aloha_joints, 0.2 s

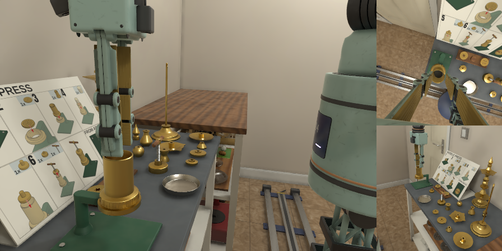R joints -37 40 117 0 23 28, 567 411 205, 0 0 -100, 16 -99 0, 44. Torso joints 216. Camera 361 801 344, 20 -94 -26, -98 -22 3
[-0.654, 0.690, 2.043, -0.002, 0.409, 0.491, 0.25, 0.216]

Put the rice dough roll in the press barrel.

[-0.599, 0.665, 2.067, -0.001, 0.410, 0.405, 0.25, 0.216]
